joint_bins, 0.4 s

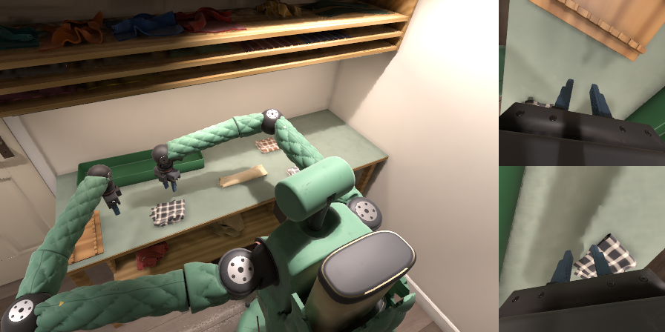R joints 104 -4 -102 84 106 -79 -44, 680 322 74, 0 -1 -100, -78 -63 1, 36. L joints 106 81 -103 110 93 -92 -49, 651 572 73, 0 0 -100, 97 22 0, 32. Torso joints 457. Base. Camera -264 420 1045, 64 -36 -68, -45 -89 4

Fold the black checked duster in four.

124 108 125 113 128 132 157 83 126 129 129 124 128 129 175 81 128 128 128 128
